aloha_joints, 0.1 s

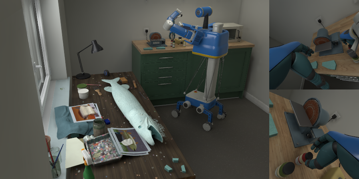R joints 72 47 -53 113 53 -95 72, 570 -61 262, 0 0 -100, 100 0 0, 36, tips 15 20 125, 21 71 125, 4 71 125. L joints 102 68 -55 118 89 -98 73, 482 113 457, 0 0 -100, -100 0 0, 96, tips 15 12 123, 21 -106 124, 4 -106 125. Torso joints 571. Base. Camera -1429 2859 1072, 62 -67 -41, -73 -68 0
[1.783, 1.188, -0.952, 2.056, 1.546, -1.713, 1.267, 1.00, 0.015, 0.012, 0.123, 0.021, -0.106, 0.124, 0.004, -0.106, 0.125, 1.263, 0.819, -0.923, 1.971, 0.931, -1.656, 1.259, 0.38, 0.015, 0.020, 0.125, 0.021, 0.071, 0.125, 0.004, 0.071, 0.125, 0.571, 0.000, 0.000, 0.000]

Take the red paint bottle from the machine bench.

[1.783, 1.189, -0.952, 2.057, 1.547, -1.713, 1.268, 1.00, 0.015, 0.012, 0.123, 0.021, -0.106, 0.124, 0.004, -0.106, 0.125, 1.240, 0.818, -0.936, 1.981, 0.905, -1.642, 1.268, 0.33, 0.015, 0.024, 0.124, 0.021, 0.069, 0.125, 0.004, 0.070, 0.125, 0.571, 0.000, 0.000, 0.000]
